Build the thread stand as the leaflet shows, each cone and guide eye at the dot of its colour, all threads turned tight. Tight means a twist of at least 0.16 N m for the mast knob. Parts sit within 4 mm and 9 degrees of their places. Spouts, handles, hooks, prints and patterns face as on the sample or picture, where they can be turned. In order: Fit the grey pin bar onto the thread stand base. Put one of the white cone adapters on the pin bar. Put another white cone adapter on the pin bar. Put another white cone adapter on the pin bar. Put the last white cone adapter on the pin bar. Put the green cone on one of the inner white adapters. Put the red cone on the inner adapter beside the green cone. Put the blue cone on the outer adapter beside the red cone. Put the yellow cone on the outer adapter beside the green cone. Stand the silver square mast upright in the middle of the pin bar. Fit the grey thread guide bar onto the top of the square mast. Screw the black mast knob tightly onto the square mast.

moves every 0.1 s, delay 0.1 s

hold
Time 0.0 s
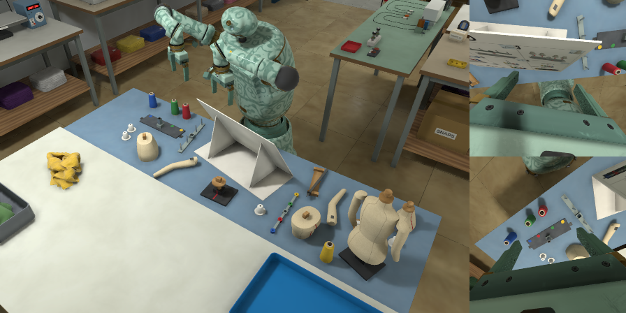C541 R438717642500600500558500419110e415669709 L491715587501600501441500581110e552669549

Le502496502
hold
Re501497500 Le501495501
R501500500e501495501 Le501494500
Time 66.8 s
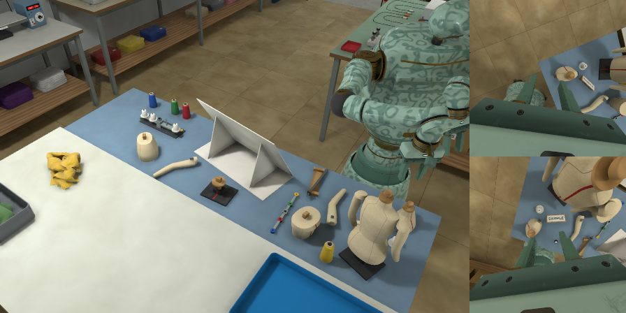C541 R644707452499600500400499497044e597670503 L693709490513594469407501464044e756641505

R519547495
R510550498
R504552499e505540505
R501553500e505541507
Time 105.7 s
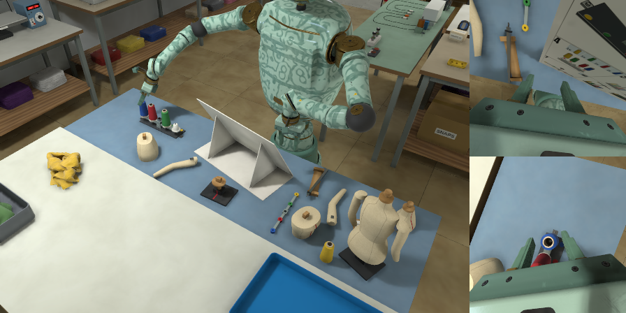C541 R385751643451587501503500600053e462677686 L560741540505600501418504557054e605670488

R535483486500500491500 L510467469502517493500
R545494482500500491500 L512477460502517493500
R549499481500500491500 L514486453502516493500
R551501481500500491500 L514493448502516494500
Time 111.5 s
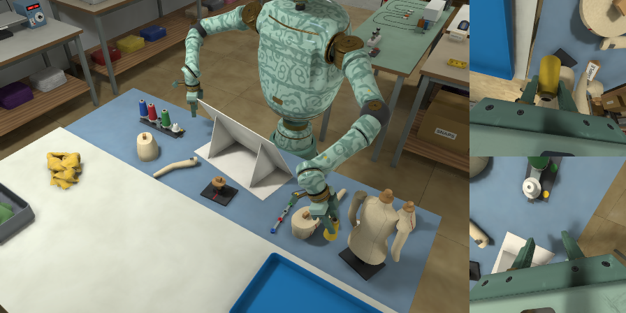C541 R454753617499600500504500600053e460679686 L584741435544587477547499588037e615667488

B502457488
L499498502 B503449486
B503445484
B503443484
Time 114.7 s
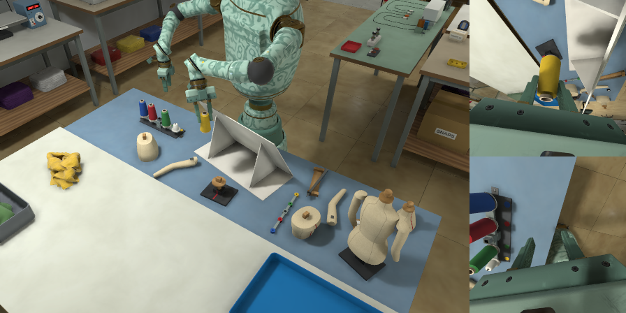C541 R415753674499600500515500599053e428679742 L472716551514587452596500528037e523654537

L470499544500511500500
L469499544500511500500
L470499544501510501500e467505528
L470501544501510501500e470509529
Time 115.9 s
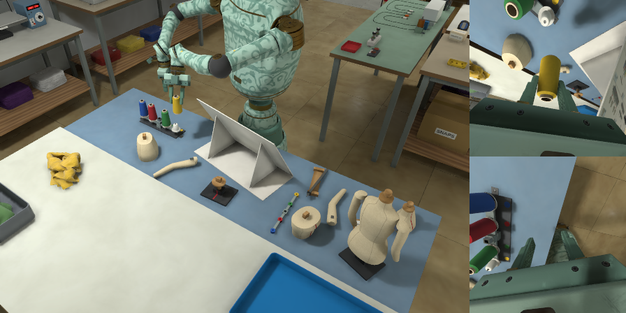C541 R415753674499600500515500599053e427679742 L437733603492587451598499482037e491671575

L486538521501510501500
L491531513501508501500
L496523504500506501500
L500512500
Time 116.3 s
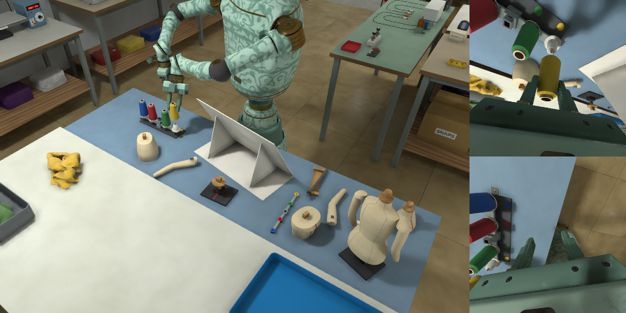C541 R415753674499600500515500599053e428679742 L432749611484587453595500468037e491683588

hold
L501501499
hold
hold
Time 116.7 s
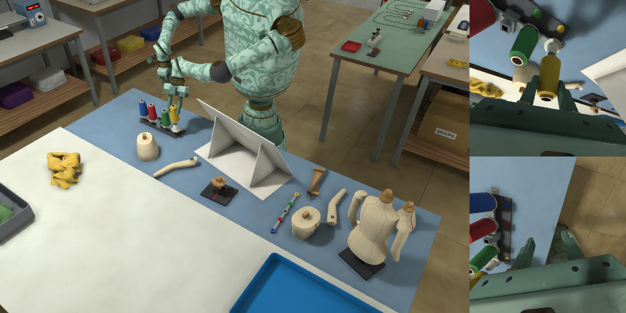C541 R415753674499600500515500599053e428679742 L432750611484587453595500468037e491684588

L500506500
L500513500500500499500
L500517500
L499518500
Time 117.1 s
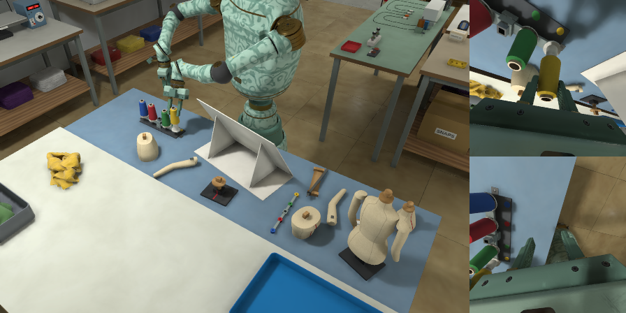C541 R415753674499600500515500599053e428679742 L431755610485587453595499468037e492686590

L500517500
L500514500
L501512500
L500509500
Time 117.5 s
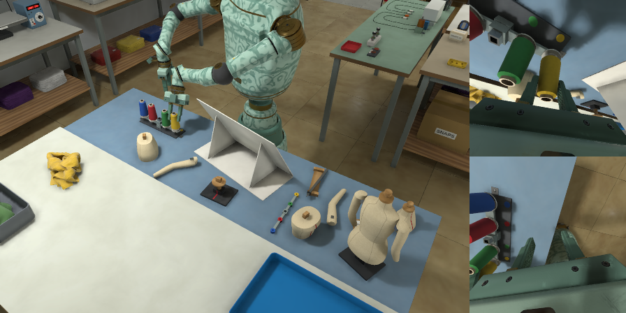C541 R415753674499600500515500599053e428679742 L431762610484587453595499468037e493689593

hold
L501501501
hold
hold
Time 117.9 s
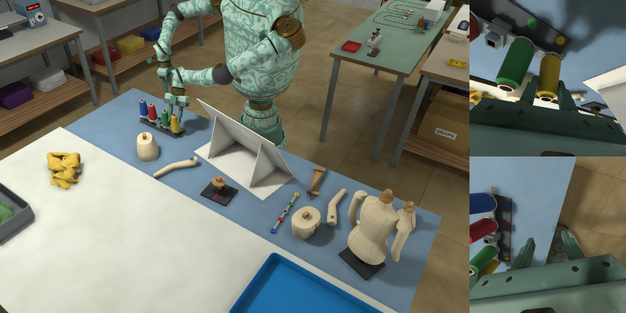C541 R415753674499600500515500599053e428679742 L431763611484587453595500468037e493690594

L500500500500500500517
hold
hold
hold
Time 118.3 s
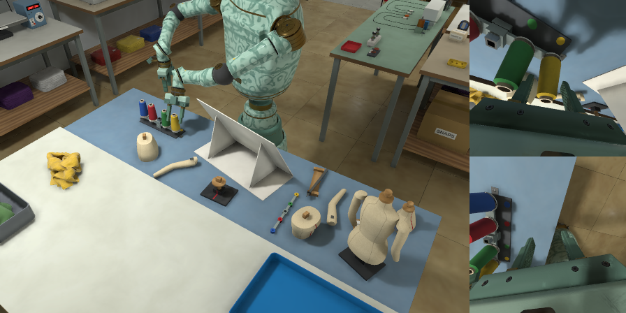C541 R415753674499600500515500599053e428679742 L431763611484587453595500468054e493690594

hold
hold
hold
hold
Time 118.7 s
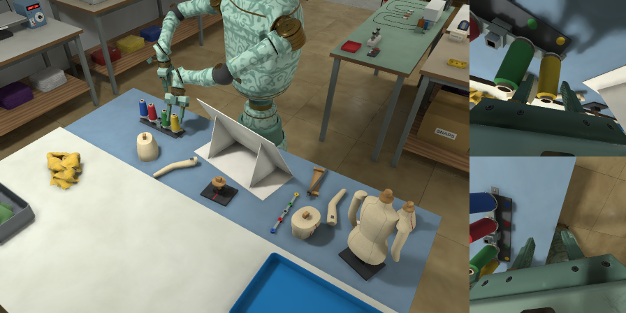C541 R415753674499600500515500599053e428679742 L431763611484587453595500468054e493690594

hold
R510498500500497499500 L501489500
R521497500500494498500 L501476500
R532495500501491498500 L502464501503500499500
R541494499501489497476 L506458501505500498500
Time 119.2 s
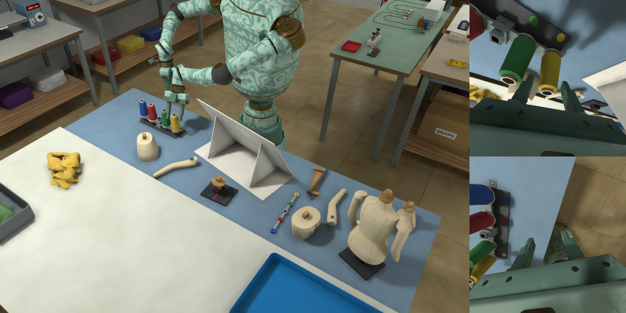C541 R419753674501600500510500599053e428679742 L431758611484587453595500468054e492688592

R546494499501487497500 L522467503506500497500
R548493499501486496500 L540481506508500497500e509491465
R547493500501487496500 L550491507508500497500
R542494500501488497500 L553495506508499497500
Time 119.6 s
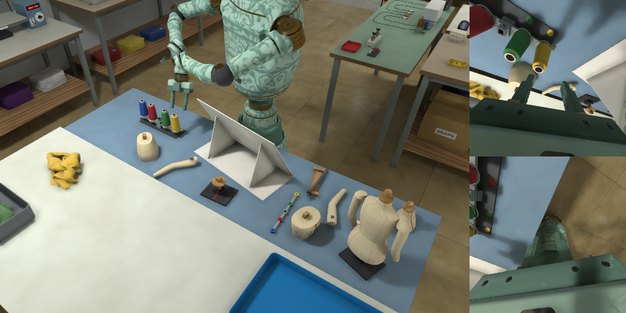C541 R438750673505600502491498600029e428680742 L440745612486591462594500467054e494682578

R532496500501491497500 L555498504508499496500
R521497500501494498500 L555498501508500496500
R511498500 L554499496508500496500
R504499500500499499500 L553500490509499496500
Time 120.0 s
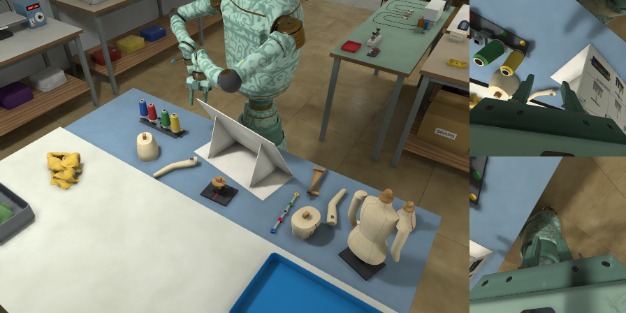C541 R452748673508600504477498597029e428683739 L464743614490596473594501467054e501681564

L551501483509499496500e538507463
L549501478508500496500e546508463
L546502473508500496500
L543503469508500496500
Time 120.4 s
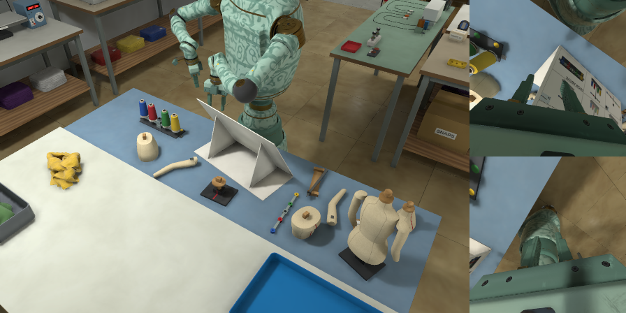C541 R453748673509600504476498597029e428684739 L488742605495599487594501467054e524684544

L541503468508500496500
L537502470507500497500
L529502477505500498500
L520501485503500498500
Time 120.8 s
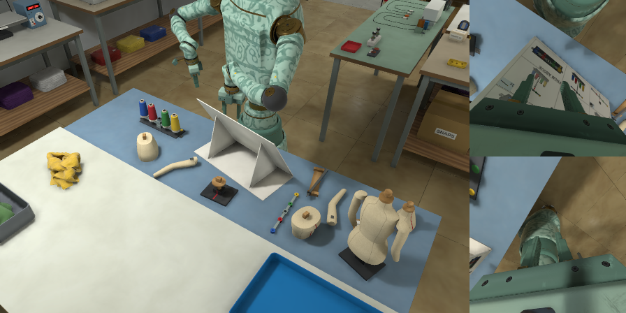C541 R453748673509599504477498597029e428684739 L505744592499600499594500467054e549682534

L510501492
hold
hold
hold
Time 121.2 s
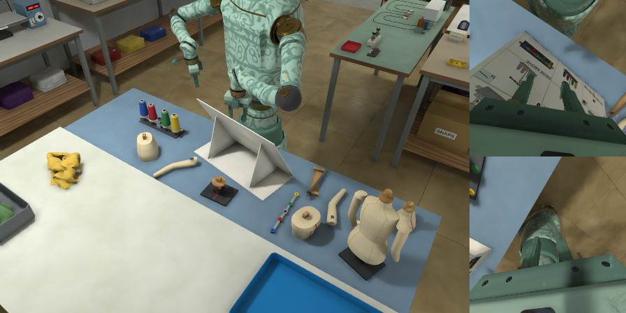C541 R453748673509599504477498597029e428684739 L508744589500600501594500467054e554681533

B500502501
B500507504
L501499500 B499514508
B499523512
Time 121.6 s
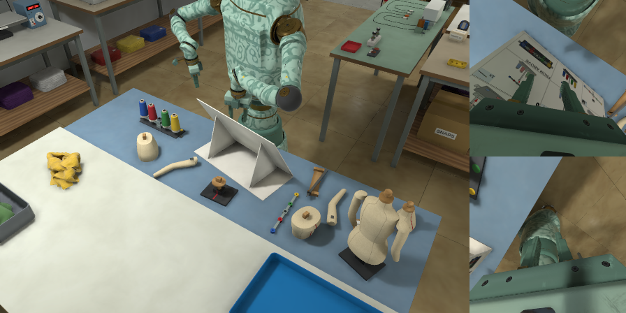C541 R454748672509599504476498597029e429684737 L509744588501600500595499468054e555681532

L502500499 B499530516
B498537520
B498542524
B497547526
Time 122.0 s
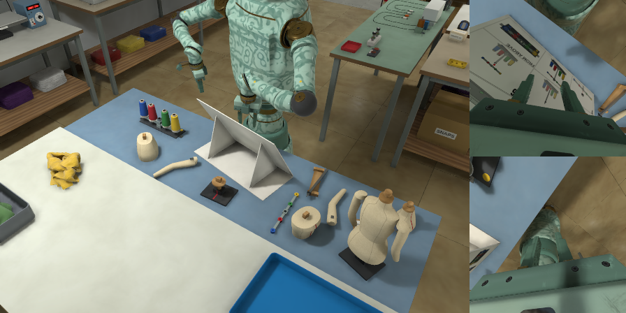C541 R462748658509599505471498596029e433684722 L521744577501600500596499472054e569681523

B497551528
B497555530
B497557532
B496557532
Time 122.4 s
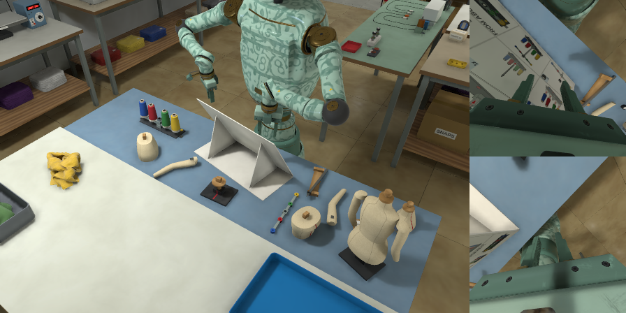C541 R479748631508599506462498593029e446684689 L546744556501600500598500482054e603681505

B496557532
B497556531
B497554529
B497550527
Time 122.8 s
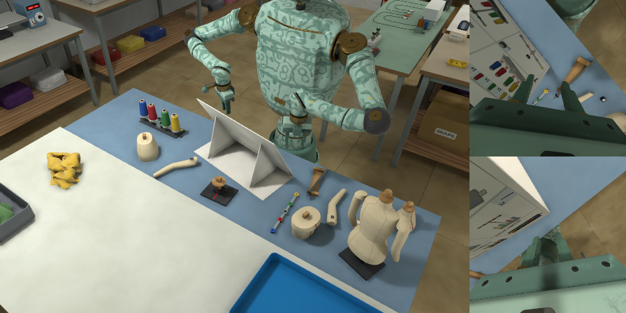C541 R496748609508600506454498589029e456684667 L570744540500600500600500490054e627681496

B497546525
B498541523
B499535520
B499528515
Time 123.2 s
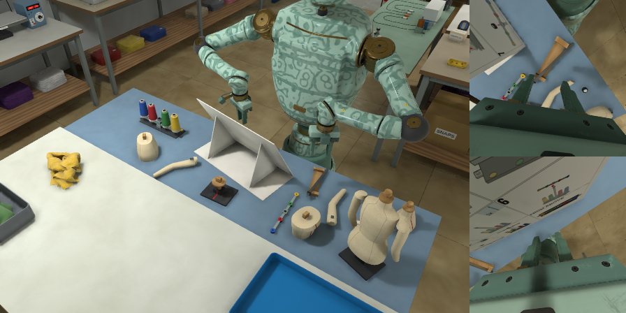C541 R514748591507600507448498585029e470684645 L593744527500600501600500498054e653681488

B499520511
L499499502500500500500 B499512507
L499499501
R499500500500500500500
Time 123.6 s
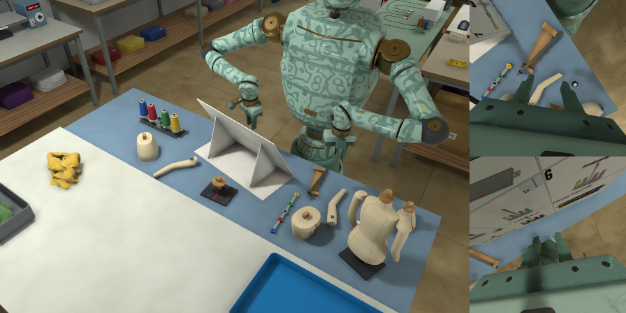C541 R523748582507600507444498583029e476684635 L604744522500600501600500502054e665681485

hold
hold
hold
hold
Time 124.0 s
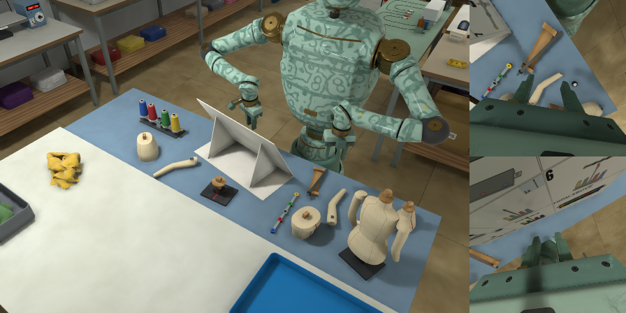C541 R522748582507600507444498583029e476684635 L603744522500600501600500502054e665681485

hold
R508500493500499500500 L503502492
R518501485500497500500 L508504483
R529503477501496499500 L512506473
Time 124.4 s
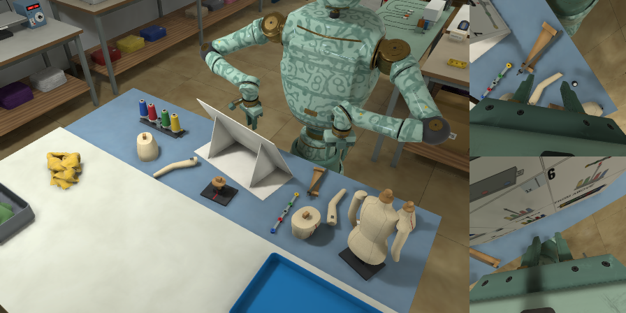C541 R525748580507599507443498582029e477687630 L604744520500600501600500502054e669680486

R536503471501495499500 L515508466
R539503468501495499500 L517509461
R540503466500495499500 L517509460
R540503466500495498500 L517509459
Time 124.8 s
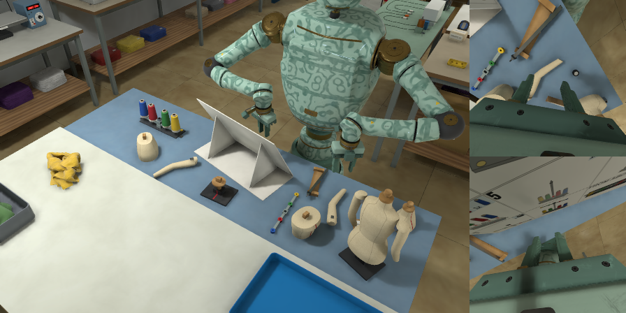C541 R538750569508599510438497579029e482695613 L609748507500600501600500502054e678676488

R540503468501494498500 L517509460
R540503467501494498500e532512456 L516508462
R541504467500495498500e535511460 L515508466
R541504467500495498500e537508463 L512506474
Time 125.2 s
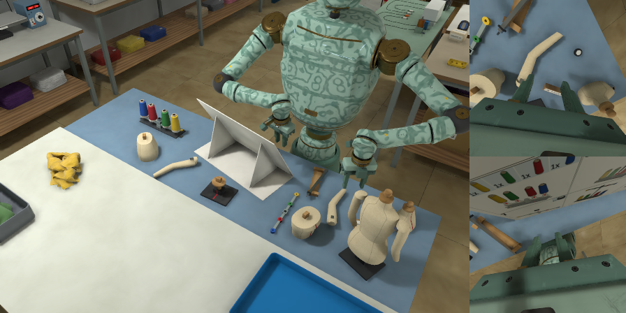C541 R555752554509599512432497573029e494700591 L616752489500600501600500502054e685673490

R540503467500494499500e539505466 L508503483
R540503467500494498500e541504469 L503501492
R540504468500495498500e542503472
R539507468500495498500e544502476 L500500500
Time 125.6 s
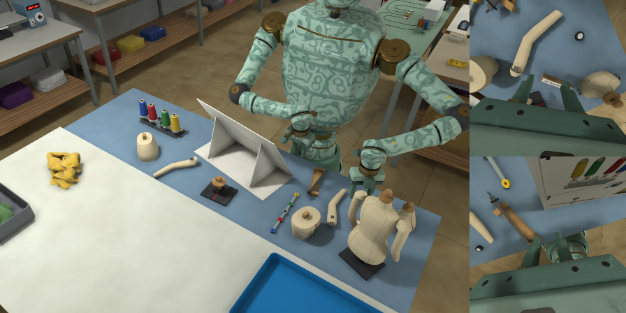C541 R573754539510598514425498567029e511703575 L620754481500600501600500502054e687672491

R536512470500494498500e546502482
R527521478500494498500e539506492
R517529486500495498500
R508529493499497498500
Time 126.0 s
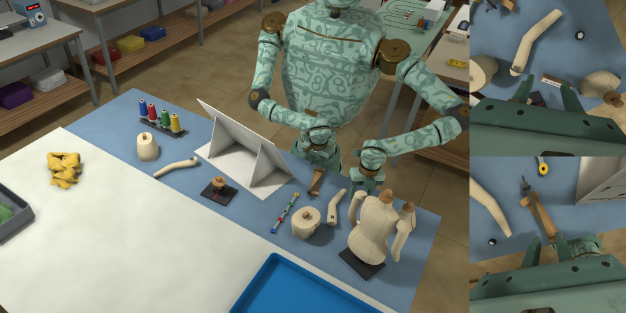C541 R588760526511598517420498560029e531704567 L620754480500600501600500502054e687672491

R502523497499498499500
R499513500
hold
hold
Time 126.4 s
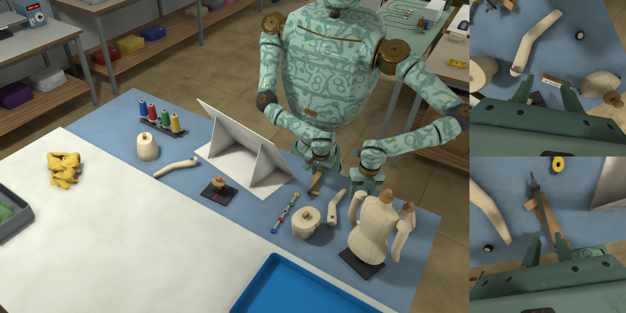C541 R591769524511598517418499557029e537706568 L620754480500600501600500502054e687672491

hold
hold
hold
R500507500
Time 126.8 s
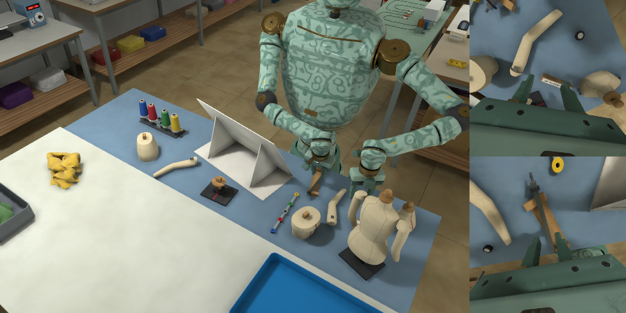C541 R590769524511598517418500557029e536706568 L620754480500600501600500502054e687672491

R500516500
R501520500
R501520500
R500516500
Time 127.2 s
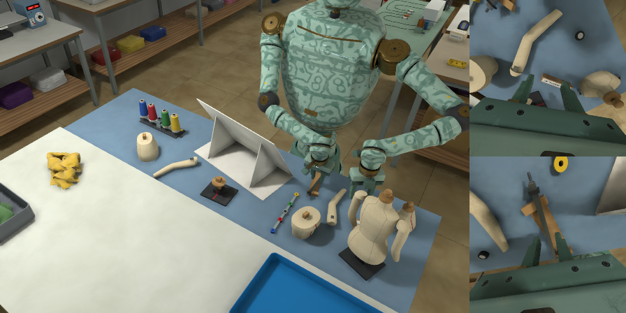C541 R590776524511598517418500557029e539708569 L620754480500600501600500502054e687672491

R500512500
hold
hold
R499500501
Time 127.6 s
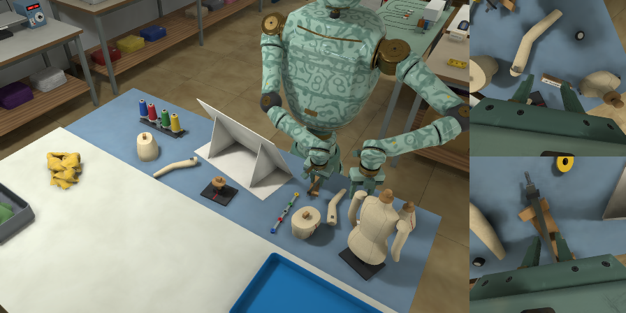C541 R591781524511598517418500557029e542709569 L620754480500600501600500502054e687672491

R499500501500499500471
hold
hold
hold
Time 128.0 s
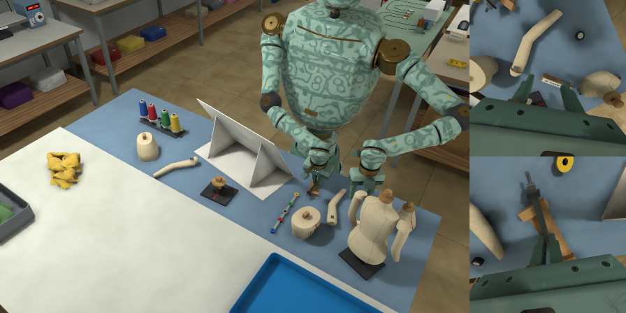C541 R590781524511598517417500556009e541709569 L620754480500600501600500502054e687672491

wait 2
R500488500 L508499507
R499475501 L518499515
R496464505 L529499523
R491456509 L536499529
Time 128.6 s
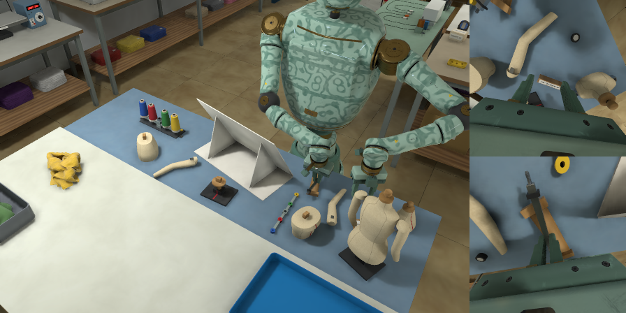C541 R590774524511598517417500556008e536708569 L625754485500600501600500502054e693669495

R484453513 L538499530
R479454518 L536500529
R477455520501500500500 L528500523
R477456520 L519499516
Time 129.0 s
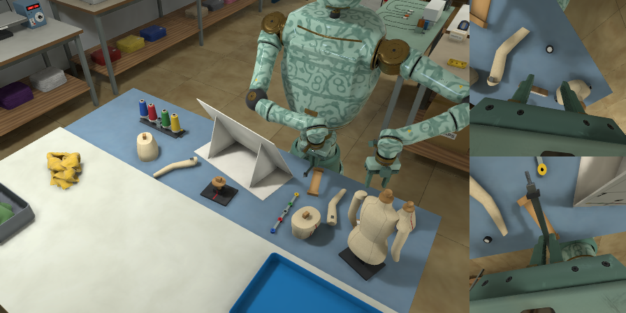C541 R583754531512598516417501556008e520702569 L641754497499600501600501502054e705662503

R477456519 L510500508
R477455519 L503500502
R478456519
R479459518
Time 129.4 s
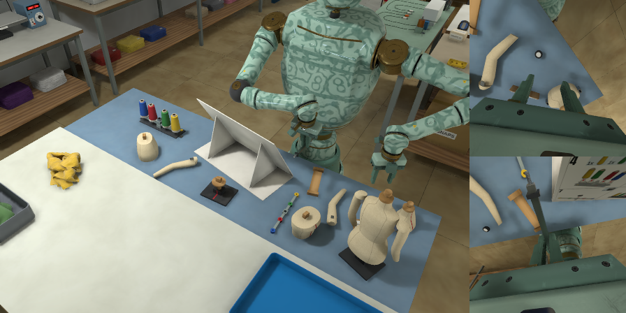C541 R574737538512598516417501556008e508692568 L645754500499600501600501502054e706660505

R484468515e480476501
R490478510
R495488505
hold
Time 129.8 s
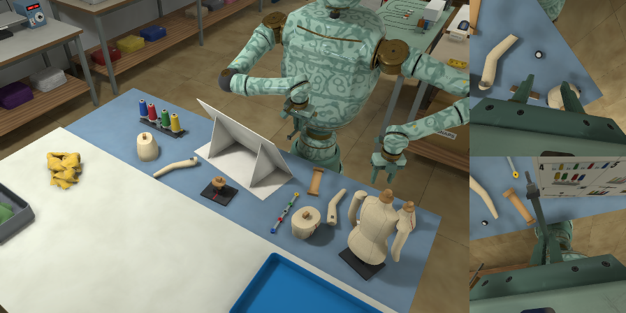C541 R567722545512598517417500556008e498681569 L645754500500600501600500502054e706660505

hold
hold
B500498499
B500491496
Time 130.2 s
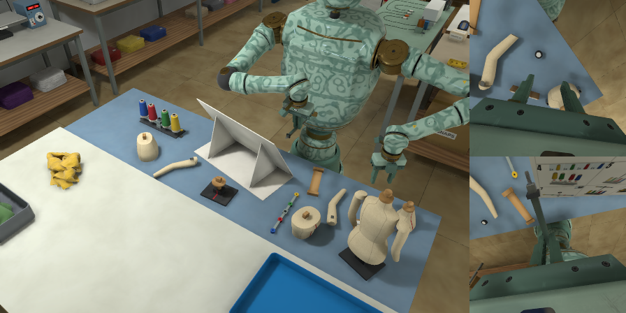C541 R567722545512598517417500556008e498681569 L645754500500600501600500502054e706660505

B500482492
B500473488
L499498502500500499500 B500464484
L500499501 B500456480
